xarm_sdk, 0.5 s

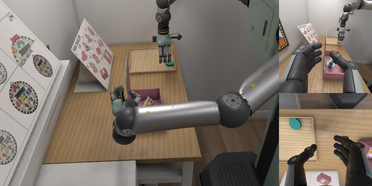R 481 -324 138, 0 0 -100, -8 100 0, 46, tips 0 -33 145, 23 31 147, 0 31 147, -23 31 147. L 659 164 270, 3 -99 -11, -100 -3 0, 20, tips 0 20 145, 23 -18 146, 0 -18 146, -23 -17 146. Base. Camera 573 989 890, 3 -80 -60, -100 0 -6
right.set_servo_cartesian([480.8, -324.3, 137.9, 179.8, -0.2, -175.2])
right.set_gripper_position(309)
right.move_thumb(0.0, -32.9, 144.8)
right.move_index(23.0, 30.8, 146.7)
right.move_middle(0.0, 30.7, 146.5)
right.move_ring(-23.0, 30.6, 146.6)
left.set_servo_cartesian([659.4, 163.5, 269.5, -179.6, -83.7, -88.9])
left.set_gripper_position(135)
left.move_thumb(0.0, 19.8, 145.0)
left.move_index(23.0, -18.3, 146.4)
left.move_middle(0.0, -17.9, 146.4)
left.move_ring(-23.0, -17.4, 146.5)
base.move(0.0, 0.0, 0.0)

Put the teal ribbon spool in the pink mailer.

right.set_servo_cartesian([437.9, -439.8, 120.5, 180.1, -0.3, -203.1])
right.set_gripper_position(307)
right.move_thumb(0.0, -32.5, 144.7)
right.move_index(23.0, 31.6, 146.9)
right.move_middle(0.0, 30.8, 146.5)
right.move_ring(-23.0, 30.7, 146.5)
left.set_servo_cartesian([659.5, 162.9, 269.5, -179.6, -83.8, -88.9])
left.set_gripper_position(137)
left.move_thumb(0.0, 20.0, 144.9)
left.move_index(23.0, -18.5, 146.8)
left.move_middle(0.0, -18.2, 146.5)
left.move_ring(-23.0, -17.7, 146.6)
